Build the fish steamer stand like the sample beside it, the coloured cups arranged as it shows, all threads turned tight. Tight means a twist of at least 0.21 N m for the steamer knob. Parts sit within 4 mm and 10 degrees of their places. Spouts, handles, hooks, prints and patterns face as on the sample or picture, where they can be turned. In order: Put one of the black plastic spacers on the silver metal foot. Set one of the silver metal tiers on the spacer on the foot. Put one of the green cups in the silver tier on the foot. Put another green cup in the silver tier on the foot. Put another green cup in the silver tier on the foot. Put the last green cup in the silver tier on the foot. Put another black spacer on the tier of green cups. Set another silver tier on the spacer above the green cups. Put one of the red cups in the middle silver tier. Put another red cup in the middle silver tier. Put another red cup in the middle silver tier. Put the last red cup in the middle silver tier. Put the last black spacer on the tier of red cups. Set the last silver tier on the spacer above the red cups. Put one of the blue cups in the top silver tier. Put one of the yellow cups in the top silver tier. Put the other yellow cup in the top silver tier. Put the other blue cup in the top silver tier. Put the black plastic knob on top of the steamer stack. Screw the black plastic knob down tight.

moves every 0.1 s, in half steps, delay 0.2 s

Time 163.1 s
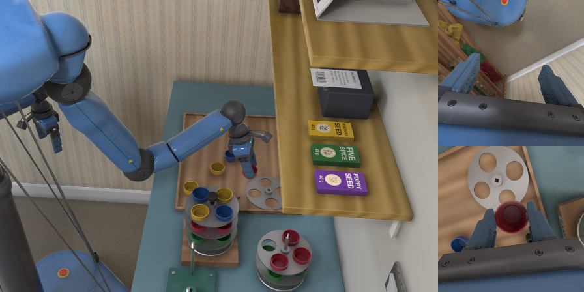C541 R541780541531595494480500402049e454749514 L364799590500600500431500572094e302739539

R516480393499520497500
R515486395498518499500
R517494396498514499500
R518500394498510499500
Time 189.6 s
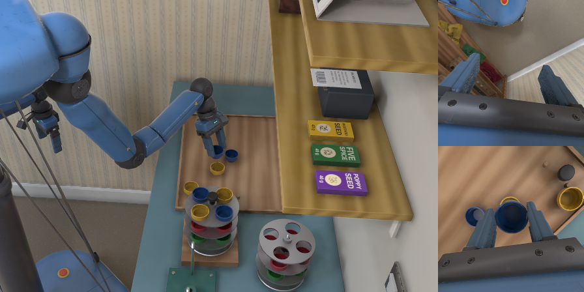C541 R515784568526594478435500424049e446749526 L364799590500600500431500572094e302739539

R547474407
R546476406
R546476406
R547474407
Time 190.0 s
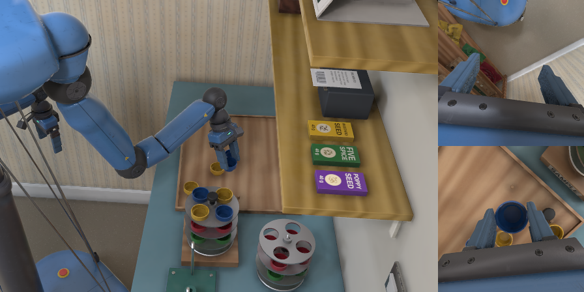C541 R525779547526594478435500424049e448750518 L364799590500600500431500572094e302739539

R547474407500500500500
R547474407
R547474407
R546474406
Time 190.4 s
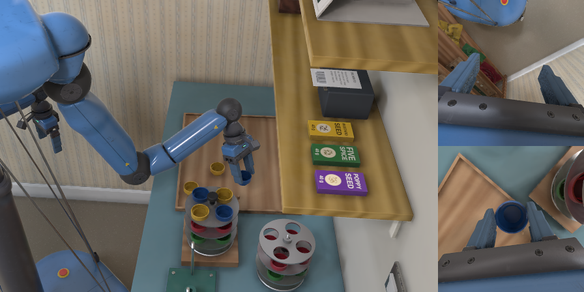C541 R534774529526594478435500424049e452750511 L364799590500600500431500572094e302739539

R546474406
R546476406
R540482403
R532488401
